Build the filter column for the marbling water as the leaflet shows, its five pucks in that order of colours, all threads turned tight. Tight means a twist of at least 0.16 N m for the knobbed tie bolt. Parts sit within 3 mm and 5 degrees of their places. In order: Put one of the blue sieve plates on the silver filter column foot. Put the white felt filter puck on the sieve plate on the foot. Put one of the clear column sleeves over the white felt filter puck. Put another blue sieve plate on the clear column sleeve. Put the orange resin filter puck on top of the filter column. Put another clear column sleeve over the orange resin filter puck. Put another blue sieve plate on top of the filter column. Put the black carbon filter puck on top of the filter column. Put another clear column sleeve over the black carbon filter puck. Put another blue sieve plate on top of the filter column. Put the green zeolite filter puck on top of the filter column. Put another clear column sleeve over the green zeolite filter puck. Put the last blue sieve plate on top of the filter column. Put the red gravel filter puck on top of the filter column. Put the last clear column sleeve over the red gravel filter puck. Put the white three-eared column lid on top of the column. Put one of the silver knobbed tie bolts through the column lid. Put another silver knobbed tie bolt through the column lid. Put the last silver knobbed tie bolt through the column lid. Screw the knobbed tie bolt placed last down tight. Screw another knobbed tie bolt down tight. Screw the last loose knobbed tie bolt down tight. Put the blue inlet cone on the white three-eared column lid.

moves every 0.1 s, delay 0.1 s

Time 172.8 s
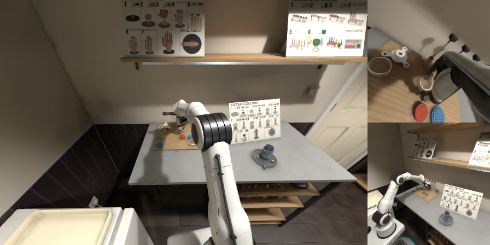C536 R496655447500600501510499599043t521522677i522611678m509562605r486557594l470555584e521557317

hold
hold
R500499499
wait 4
R502499499
hold
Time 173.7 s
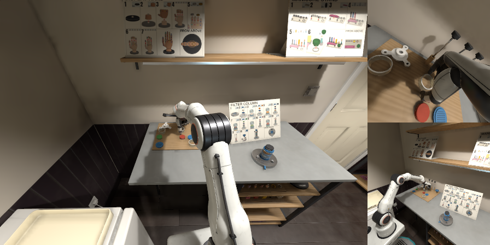C536 R496656447500600501510499599043t521522677i522611678m509562605r486557594l470555584e521557317

R502498499
hold
hold
Rt500503500i499498500
Rt500506500i499495500
Ri500495500
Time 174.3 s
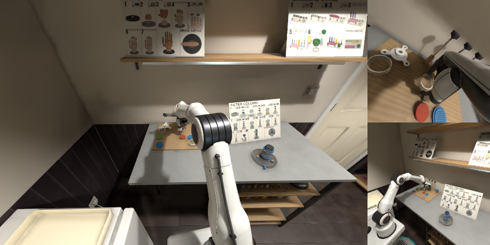C536 R496655447500600501510499599039t521525677i521609678m509562605r486557594l470555584e521557317

Rt500505500i500494500
Rt500504500i500494500
Rt500504500i500494500
Rt500499500i500499500
Rt500504499i500496499m500500499r500500499
Rt501508499i501492499m500500496r500500496l500501497
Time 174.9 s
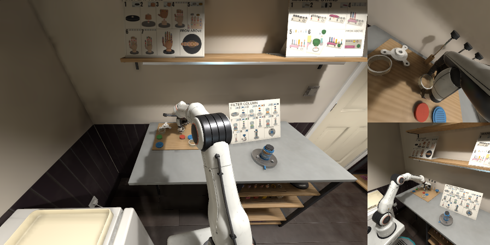C536 R496655447500600501510499599033t521528677i521603678m509561605r486557594l470555584e521557317

Rt501511498i501490498m500500495l501501496
Rm500500495r500500496
R501496499t501511498i501489498m500500495r500500496l501501497
R501492499m500500496r500500496l501501497
R501486499m500500496r500501496l500501497
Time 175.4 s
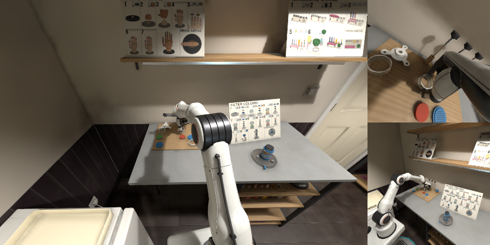C536 R496655447500600501510499599030t521530676i521602678m509562597r486557588l470557579e521557317

R502482499m500500496r500501496l500501497
R510481494m500500496r499501496l500501497
R522482488m500501496r499501496l500501497
R535485482
R544488477m500502498r500502498l500501498
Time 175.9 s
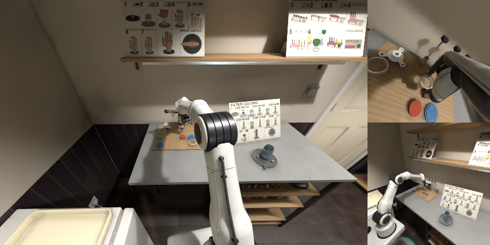C536 R502646443500600502510498599030t521530676i521602678m509562591r486558582l469559574e525551310

R549491474
R548491475
R549492475m500500499r499502499
R549492475
R548492475
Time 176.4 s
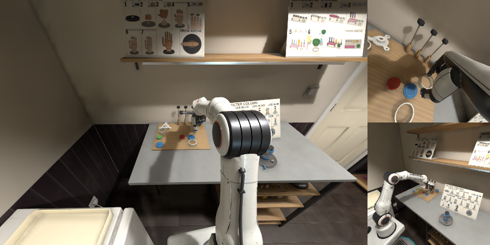C536 R531641429500600502510498599031t521530676i521602678m509564589r485561580l469560572e534543296

R548491475
R548491474
R548491474
R549491474
R548492475
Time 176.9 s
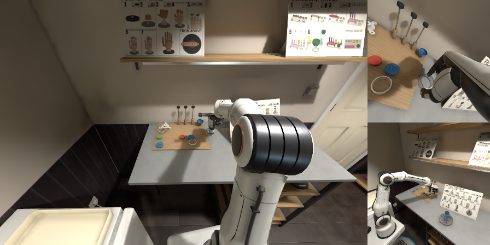C536 R554637417500600502510498599031t521530676i521602678m509564589r485561580l469560572e539539285

R548492474
R549491474
R548491475
R548491476
R548491475
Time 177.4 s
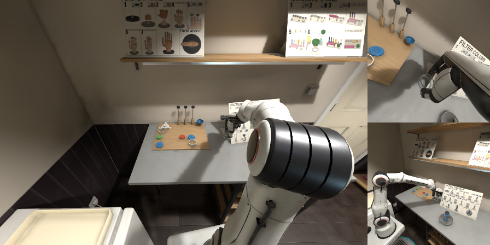C536 R580632403500600502510498599031t521530676i521602678m509564589r485561580l469560572e542538278

R547492474498500500500
R548491474
R548491475
R548491475
R547492476
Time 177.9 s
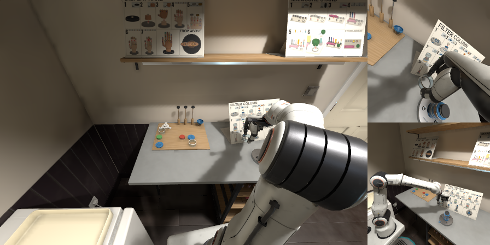C536 R609627388499600502510498600031t521530676i521602678m509564589r485561580l469560572e547538277

R546494476
R544496477
R534500481
R523504487
R512504493
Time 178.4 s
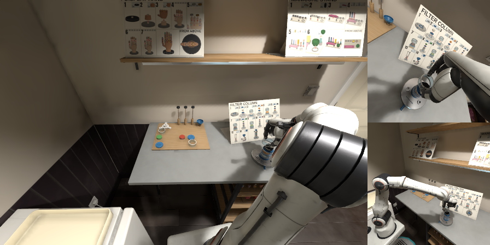C536 R629627378499600501510499600031t521530676i521602678m509564589r485561580l469560572e554540279

R504502498
hold
hold
R499499499
hold
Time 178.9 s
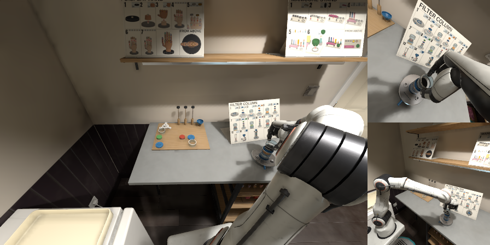C536 R630627377500600501510499600031t521530676i521602678m509564589r485561580l469560572e555540279

hold
hold
R499499500
R498499500
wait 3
R499507500
R499514501
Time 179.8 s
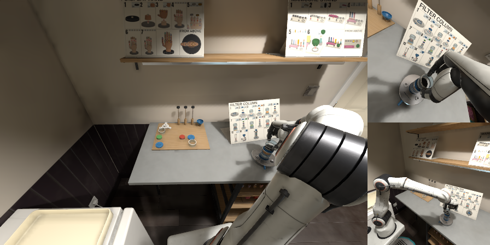C536 R630627377500600501510499600031t521530676i521602678m509564589r485561580l469560572e555540279

R499516501
R499513499
R499508499
R499503499
hold
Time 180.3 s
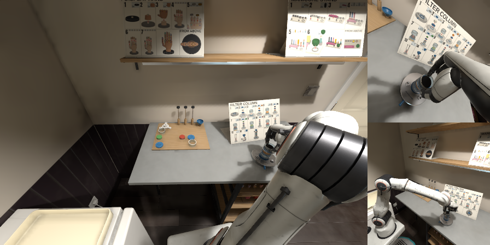C536 R630634378500600501510499600031t521530676i521602678m509564589r485561580l469560572e556541280

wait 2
Rt500505499i500495499
R499499500t499500500i500499500
R499498500t500499500i500501500
R500496500t500499500i500502500
R500490499t500498500i500502500
R499483499t500497500i500503500
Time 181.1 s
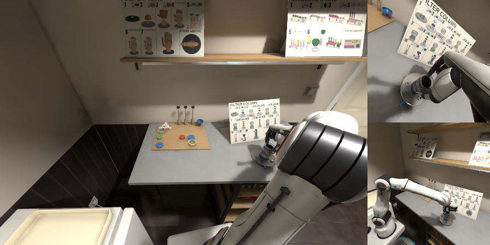C536 R630634378500600501510499600034t521528676i521604678m509564589r485561580l469560572e556541280

R499479499t500496500i500505500m500499506r500497504l501497503
R499480500m500499508r500498504l500498504
R499488500m500499508r500498509l501497508
Rm500500509r500499507l500499505
Rm500500508r500499503l501500503
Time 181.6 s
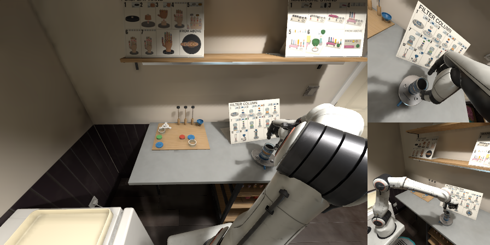C536 R630625378500600501510499600040t521524676i521609678m509562598r486558587l469556579e554540279

Rm500500506r500500503l501500502
R500499499r500500503l501500502
Rt500495501i500506501
Rt500484502i500518502l501499502
Rt500471501i500526501r500500501
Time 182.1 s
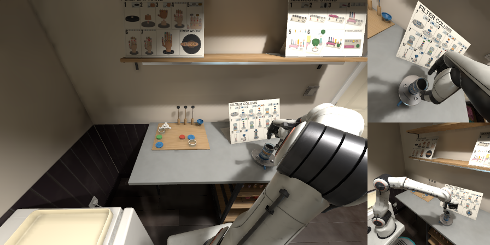C536 R630625378500600501510499600046t521521677i521614679m509562605r486558592l470556582e554540279

Rt501468498i501530497r500499502
Rt501477497i501520496l500500501
hold
Rt500497499
hold
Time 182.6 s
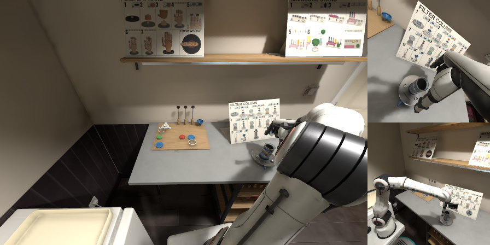C536 R630625378500600501510499600099t522484675i522646677m509562605r486557594l470555584e554540279

R497499500t500502501i500496501
R489498503500502500500t500508501i500491501
R478497508501505499500t500513501i500489500
R463500513501507499500t500513501i500494499
R451504517500507500500i500497498
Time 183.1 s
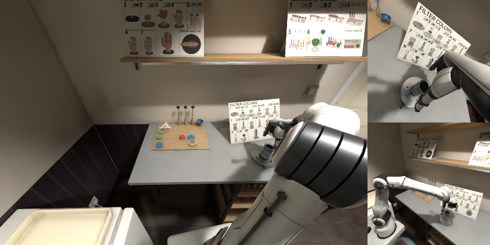C536 R621625381500600501516499599079t522497678i522632679m509562605r486557594l470555584e549538276

R445508520500507500500i500494499
R444509521500508499500t499503498i499490499
R443509521501508500500t500509500i500489500
R444508522501508500500t500511500i500488500
R447508521501508500500t500511500i500487493
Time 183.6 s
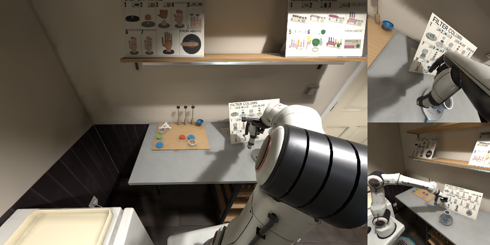C536 R594630391500600501530499596064t522506677i521620678m509562605r486557594l470555584e539537272

R448508521501508500500t500510500i500488487
R448508520501508501500t500509499i500495491
R449508520501508501500t500509493i501497491
R447509521501508501500t500510486
R446509523501508500500t501507493i500499500
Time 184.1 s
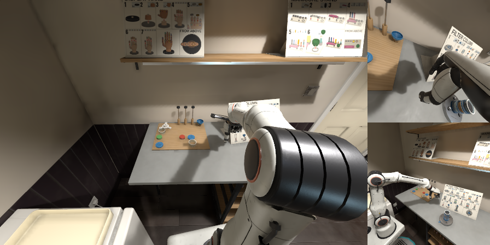C536 R566635403501600501544498590039t522523673i522604663m509562605r486557594l470555584e536537275

R445509523501508500500t500503503i500496498m500500498r500501497l501501498
R444509524500508501500t500499500i500500499m500500501r500501500l501500500
R446508523500508501500t500501494i500501500m500500501r500500501
R445508524501509501500t499503495i500500501m500499500r500499500l500500501
R447508523501508500500t499506497i500495499m500499495r500500496l500501497
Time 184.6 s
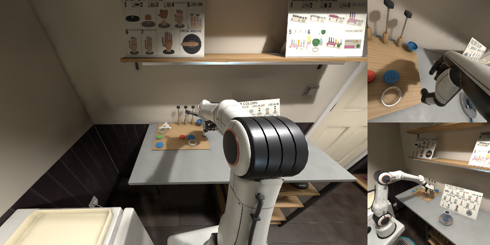C536 R537640416501600501558498581034t523528665i522604663m509562605r486557594l470555584e530541290

R450509522501507500500t500500496i500500499m499500500r500500501l500500501
R459510517500506500500t500499499i500501500m500500501r500500501l500500501
R473510511500504501500t500501499i500499499m500500499r500501499l500500499
R486507506501502501500t500499499i500502500m500500501r500500501l500500501
R495503502t500499498r500500501
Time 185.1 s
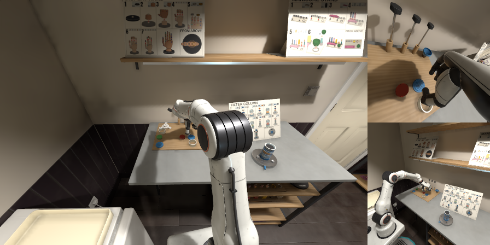C536 R515645426502600502567497574029t522531662i523601661m509561603r486558592l469556583e522547303

hold
Rl501500500
hold
hold
hold
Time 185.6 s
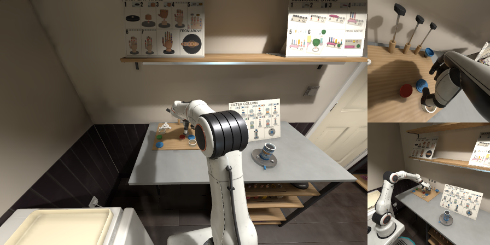C536 R514646426502600502567497574032t522529660i522604662m509562605r486557594l470555585e522547303

hold
R501499499
R502499499
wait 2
R501501499
R500509498
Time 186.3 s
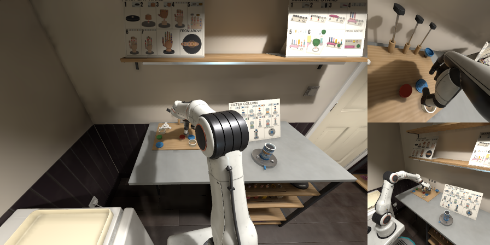C536 R515646426502600502567497574032t522529660i522604662m509562605r486557594l470555585e522547303

R500518498
R500523499
R501524499
R501521499
R501515499
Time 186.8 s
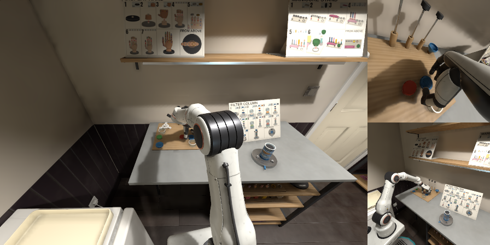C536 R515658426502600502567497574032t522529660i522604662m509562605r486557594l470555585e521549307

R500508499
R501504499
hold
hold
Rt502502495i501497495
R501499499t502505495i501495495
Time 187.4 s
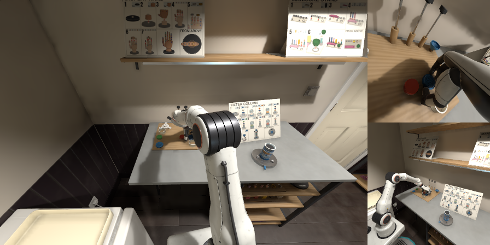C536 R515660426502600502567497574031t522530659i523603660m509562605r486557594l470555585e521550308

Rt501504496
Rt500503498i500496499
Rt499500503i500498500
R500498500t500504502i501495498m500500496r500500496l500501497
R500495499t500510500i501491497l501500496
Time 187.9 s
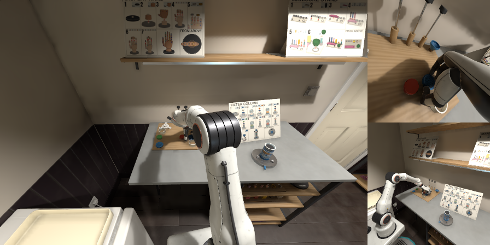C536 R515660426502600502567497574028t523532658i523600657m509562604r486557593l470556584e521550308

R500492499t501511498m500500495r500500496l501501496
R501487499t502512493i502490496m500500495r500500496l501501496
R503482499r500500496
R511480495500499500500t501512493m501500496r500501496l500501497
R522481490500497500500m501500496r500501496l500501497
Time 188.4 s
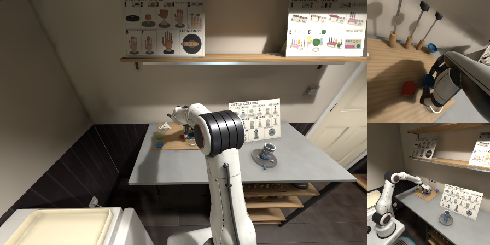C536 R516653425502600502567497574028t524532655i524600657m509562596r486557586l470557578e522548304

R536484484500495500500
R545487481500494500500t500511497m500500496r500501496l500501497
R549489479499495501500
R550489478499495500500i501488496m500501497r499501497l500501497
R548489479500495500500
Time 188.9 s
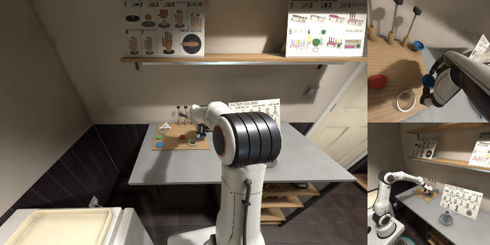C536 R539646415501600502559498581028t524532655i523600657m509562591r486559581l469559573e531541290

R548489479500495500500m500502498r499502499
R550488479500495500500
R548488479500495499500
R549488478500495499500
R548489479500495499500
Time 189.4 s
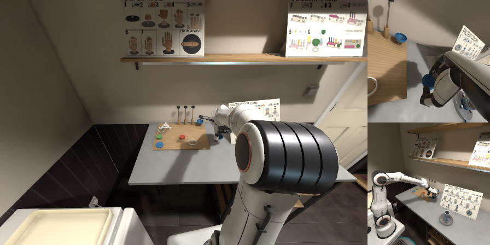C536 R566640404501600503550497587029t524532655i523600657m509564589r485560580l469559572e536537277

R548489479499495499500
R549488479499495499500
R548489479500495500500
R548489479500495500500
R548489479500495499500
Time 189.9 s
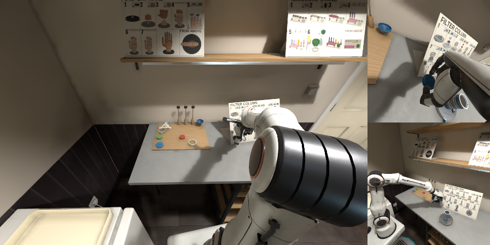C536 R592635393500600503541497591029t524532655i523600657m509564589r485560580l469559572e539537272

R548490479499495499500
R548491479499495499500
R548492480499494499500
R547494480500494500500
R544496481500495500500
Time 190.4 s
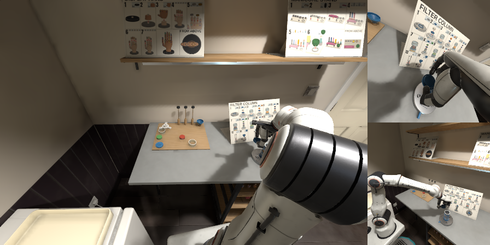C536 R618630382500600503531497595029t524532655i523600657m509564589r485560580l469559572e545538274

R535501484500496499500
R522505490499497499500
R510505495
R504501498
hold
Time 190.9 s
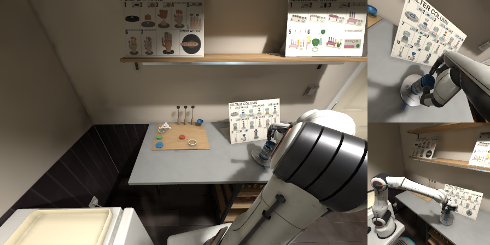C536 R629631377501600502526498596029t524532655i523600657m509564589r485560580l469559572e551539277

R499499499
hold
hold
R499499500501499500500
hold
R499502499500500501500
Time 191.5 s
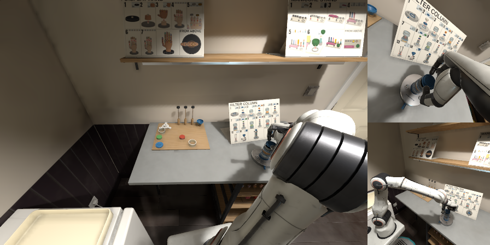C536 R629631378501600503526497597029t524532655i523600657m509564589r485560580l469559572e551539277

R499507500501500504500
R499508501501500504500
R500505500
R499502500500500501500
R499500499
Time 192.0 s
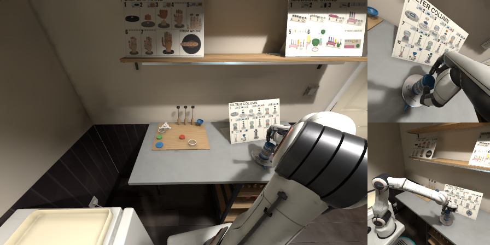C536 R629634378497600504526497597029t524532655i523600657m509564589r485560580l469559572e553540278

hold
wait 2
Rt500508497i502491497
R499499499t500503499i501497499
Rt500499501i500500501
R499498500t498499502i499502503
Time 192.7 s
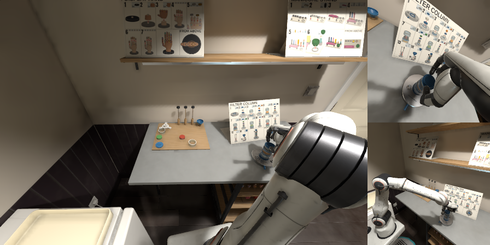C536 R629634378496600504526498597029t524532655i524600657m509564589r485560580l469559572e553540278

Rt498498504i499503505
R499497500t498498505i499503506m500500501r500500501l500500501
R499493499t500498505m500499502r500499501l500499501
R500489499t500499503i499501502
R500485499t499499502m500499507r500499503l500500503
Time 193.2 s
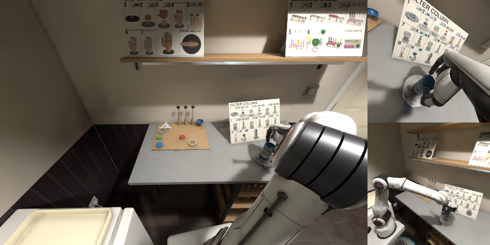C536 R628632378496600504526498597034t522529662i522604664m509563590r486559581l468559573e552539277

R497483500t499499501i499501501m500498510r500498509l501500505
R486486503500502500500m499499510l501499504
R472493507500504500500i500501500m499500507r500499504l502497507
R456500511500505499500m500500504r500500503l501498506
R446505514500506499500t500499500m500500503r500500503l501498504
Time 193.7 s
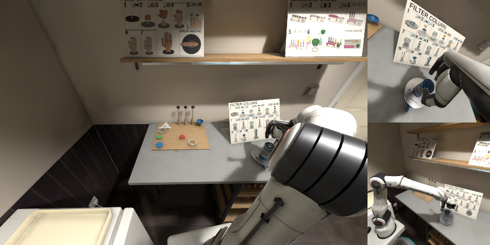C536 R621626380496600504530497595035t521528663i521606665m509562603r486557589l470556581e545537273

R441508515500506499500r500500503l500500502
R441508515500506499500r500500503
R440508516500506500500r500500502l500500501
R442508516500506500500
R442508515500506501500
